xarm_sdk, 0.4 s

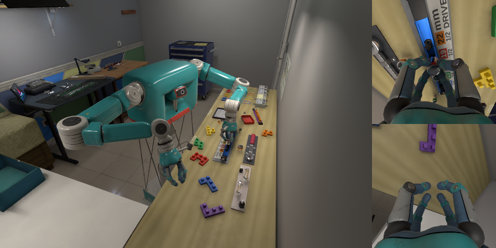R 424 -404 168, 45 -13 -88, 20 -95 24, 22, tips 0 -18 123, 17 0 123, 0 17 123, -18 0 123. L 404 90 63, 0 0 -100, -70 -71 0, 19, tips 0 16 122, 16 0 122, 0 -17 122, -17 0 122. Base. Camera 775 -812 745, -51 68 -52, 80 59 -2
right.set_servo_cartesian([424.0, -404.0, 168.0, 164.9, -23.7, 17.9])
right.set_gripper_position(146)
right.move_thumb(0.0, -17.6, 123.0)
right.move_index(17.3, 0.0, 123.1)
right.move_middle(0.0, 17.5, 123.4)
right.move_ring(-18.0, 0.0, 123.4)
left.set_servo_cartesian([404.2, 89.8, 63.3, -180.0, -0.3, -44.7])
left.set_gripper_position(131)
left.move_thumb(0.0, 15.7, 122.4)
left.move_index(16.2, 0.0, 122.5)
left.move_middle(0.0, -17.2, 122.1)
left.move_ring(-16.5, 0.0, 122.3)
base.move(0.0, 0.0, 0.0)

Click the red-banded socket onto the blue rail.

right.set_servo_cartesian([424.3, -403.9, 167.9, 164.9, -23.7, 17.9])
right.set_gripper_position(150)
right.move_thumb(0.0, -17.2, 122.7)
right.move_index(17.4, 0.0, 123.2)
right.move_middle(0.0, 17.4, 123.4)
right.move_ring(-17.9, 0.0, 123.6)
left.set_servo_cartesian([408.1, 95.5, 62.1, -180.1, -0.2, -39.2])
left.set_gripper_position(30)
left.move_thumb(0.0, -2.5, 112.3)
left.move_index(-13.7, -3.0, 101.5)
left.move_middle(2.0, 11.8, 104.1)
left.move_ring(13.5, -3.0, 101.4)
